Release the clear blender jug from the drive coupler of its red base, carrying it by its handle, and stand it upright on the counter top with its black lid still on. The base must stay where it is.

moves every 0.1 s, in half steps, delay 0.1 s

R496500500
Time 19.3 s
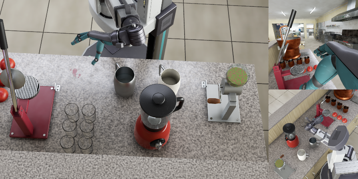C562 R456812456437565458426467559093t515490622i521603619m504605623r487605619l472601598e503802485

Rt507504501i500503499m500501500
Rt534523501i501509496m500510498r500504498
Rt556553489i503523487m500522492r498514493l497504497
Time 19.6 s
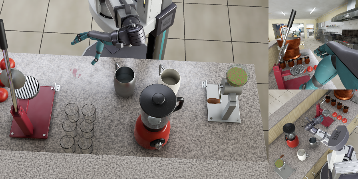C562 R456812456437565458426467559093t517491622i521604619m504605623r487605619l472601598e503802485

Rt550577469i505529479m500531486r497523486l494509493
Rt513585455i504525479m501533477r496528479l491515487
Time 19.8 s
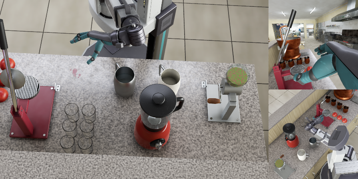C562 R456812456437565458426467559088t551513623i522615614m504616620r487611617l471603598e503802485

Rt486563463l492514485
Rt479534479i501503497m500508492l496505494
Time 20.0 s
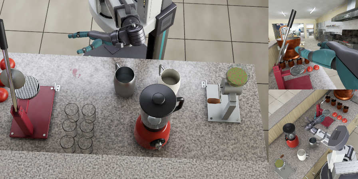C562 R456812456437565458426467559053t579569595i526634599m504639608r484629605l466611591e503802485

Rt490510494i500497503r499505494l498502497
Rt496502499i499484512m500491509r500499500l499500501
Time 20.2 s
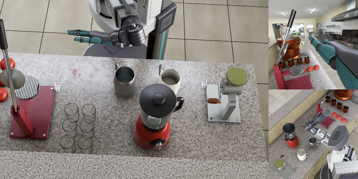C562 R456812456437565458426467559029t563600576i526639594m505648599r483638597l462618584e503802485

Rt501498502i498467515m500473516r501484511l501493506
Rt503495504i498459510m500458515r502464517l503478513
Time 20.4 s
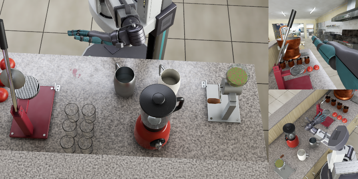C562 R456812456437565458426467559022t560602575i526633600m504645602r483640595l461618584e503802485

Rt504494504i498471504m500460508r503459513l505467512
Rt503496503i499486500r502469504l504471506
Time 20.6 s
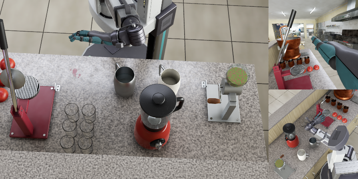C562 R456812456437565458426467559000t561600577i525606611m504621616r484622607l462609591e503802485

Ri499493499m500489499r501483500l503483501
Rm500494499r500491499
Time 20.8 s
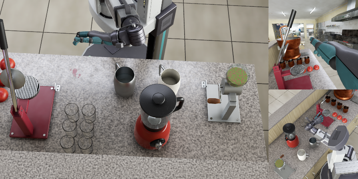C562 R456812456437565458426467559000t563596579i524593611m504599617r486596612l466586598e503802485

Ri500496499m500495499r500494499l501494498
R506500499500498500500i500487498m500485497r501485497l502486497
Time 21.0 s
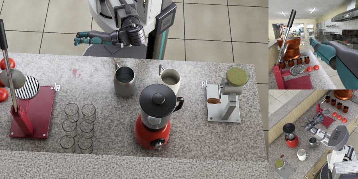C562 R456812456437565458426467559000t564596580i523589610m504594617r486589611l467580597e503802485

R518500496502494499500i499485497m500483496r501483497l502485497
R532500491504488500500i499485496m500484496r501484496l502488497
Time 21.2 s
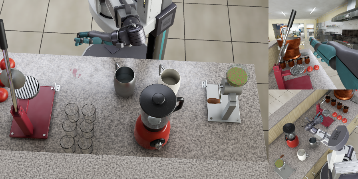C562 R457812456437565457426467558000t564596580i523585610m504589616r486584610l468574596e503802486

R549500488504484500500i500497499m500496499r500497499l500497499
R566502485506478499500i500496499m500496499r501496499l500497499
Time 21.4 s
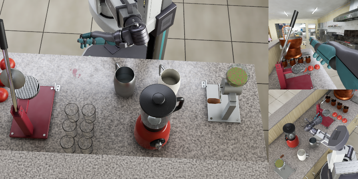C562 R461812455439566456424466555000t564596580i522574607m504577613r487572608l469564594e506802486

R580504481507474500500t498501500i500496498m500495498r501496498l500497499
R589504480507472500500t496502499i500495498
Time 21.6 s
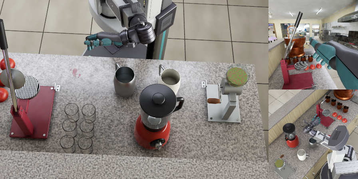C562 R469813454443567453420465548000t564596580i523573607m504576613r487571607l469564594e512802488

R590504479507470500500t495503499i500494497m500494497r500495497l501497498
R589504480507470500500t495502499i500495497m500494497r500495497l501497498
